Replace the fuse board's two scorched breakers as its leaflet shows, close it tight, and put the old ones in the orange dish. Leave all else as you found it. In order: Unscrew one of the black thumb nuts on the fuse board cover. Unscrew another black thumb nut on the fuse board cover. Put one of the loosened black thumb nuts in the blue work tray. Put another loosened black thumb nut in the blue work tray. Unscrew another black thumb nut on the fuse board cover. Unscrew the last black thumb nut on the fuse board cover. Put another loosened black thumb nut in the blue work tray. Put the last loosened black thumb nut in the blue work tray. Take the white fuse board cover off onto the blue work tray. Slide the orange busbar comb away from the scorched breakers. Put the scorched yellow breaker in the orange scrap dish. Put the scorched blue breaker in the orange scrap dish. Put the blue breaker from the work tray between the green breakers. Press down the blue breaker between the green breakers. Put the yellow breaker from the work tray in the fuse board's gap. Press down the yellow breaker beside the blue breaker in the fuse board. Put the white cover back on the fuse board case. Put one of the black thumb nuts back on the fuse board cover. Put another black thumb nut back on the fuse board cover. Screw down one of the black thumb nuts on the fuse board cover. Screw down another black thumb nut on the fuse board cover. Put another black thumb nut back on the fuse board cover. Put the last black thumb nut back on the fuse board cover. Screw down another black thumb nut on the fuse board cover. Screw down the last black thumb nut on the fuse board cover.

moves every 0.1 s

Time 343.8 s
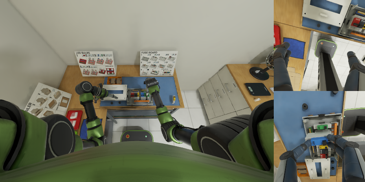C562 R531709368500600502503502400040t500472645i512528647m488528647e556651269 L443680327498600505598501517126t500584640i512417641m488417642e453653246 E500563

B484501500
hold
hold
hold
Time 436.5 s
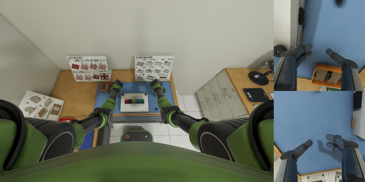C563 R562738361500600500401500516036t500473645i512526646m488526647e556644286 L446738358501600500402501481036t500527646i512474647m488474647e455645283 E500563

hold
hold
B499500500
B491501500
B477504500
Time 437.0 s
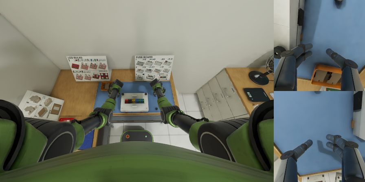C563 R562739360500600500401500516036t500473645i512526646m488526647e555644285 L446738357501600500402500481036t500527646i512474647m488474647e454645282 E500563

B462506500
B451508500
B445508501
B446508501
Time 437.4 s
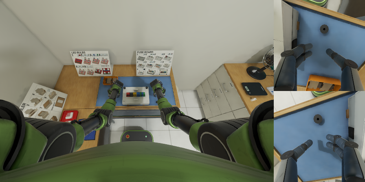C563 R562738360500600500401500516036t500473645i512526646m488526647e556645288 L446738357501600501402501481036t500527646i512474647m488474647e455646285 E500563

B454507500
B468505500
B484502500
hold
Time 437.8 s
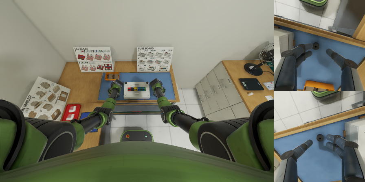C562 R562738363500600501401500516036t500473645i512526646m488526647e556644290 L446738360501600501402501481036t500527646i512474647m488474647e455645286 E500563

hold
hold
hold
hold
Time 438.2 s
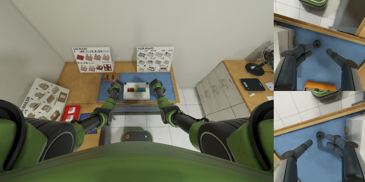C563 R562738360500600500401500516036t500473645i512526646m488526647e555644285 L446738357501600500402501481036t500527646i512474647m488474647e454645281 E500563

L499497495
hold
hold
hold
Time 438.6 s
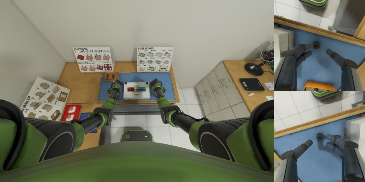C563 R562738361500600500401500516036t500473645i512526646m488526647e556644287 L446738358501600500402501481036t500527646i512474647m488474647e455645283 E500563

hold
hold
hold
hold
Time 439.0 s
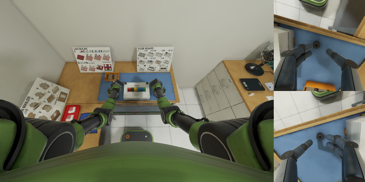C563 R562738361500600500401500516036t500473645i512526646m488526647e556644286 L446738358501600500402501481036t500527646i512474647m488474647e455646282 E500563

hold
hold
hold
hold
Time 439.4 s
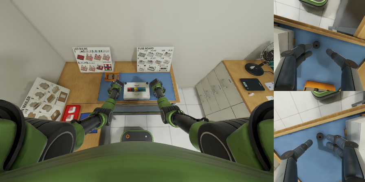C563 R562738361500600500401500516036t500473645i512526646m488526647e556644286 L446738358501600500402501481036t500527646i512474647m488474647e455645283 E500563

R500500499m500499500 L500500499i500501500m500501500
R500506499t500502500i500498500m500498500 L502506499
R500513499t500507499i500495499m500494499 L505513499m500501500
R500517500t500502500i500498500m500498500 L506517500
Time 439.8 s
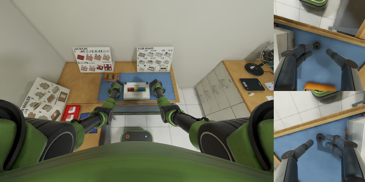C563 R562740361500600500401500516029t500477645i512524646m488522646e555644288 L447740358501600500402501481035t500527646i512475647m488474647e455645284 E500563

R500518500t500498500i500501500m500501500 L506519501500500501500
R500517500500499500500 L504518500
R500514500t500503500i500497500m500496500 L502514500t500496500i500504500m500504500
R500509499t500504500m500496500 L500509498t500495500i500505500m500505500
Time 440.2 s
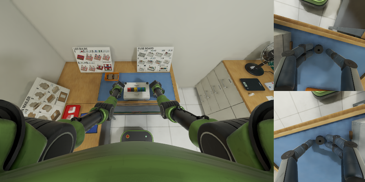C563 R562746361500600500401500515029t500476645i512523646m488522646e555641293 L448746358500600500402500481031t500525646i512477647m488476647e456642289 E500563

Ri500496500m500496500 L500504498t500495500i500505500m500505500
Rt500504500i500496500m500496500 Lt500495500i500505500m500505500
Ri500496500m500496500 Lt500497500i500502500m500502500
Rt500504500i500496500 Lt500489496i500508497m500508497
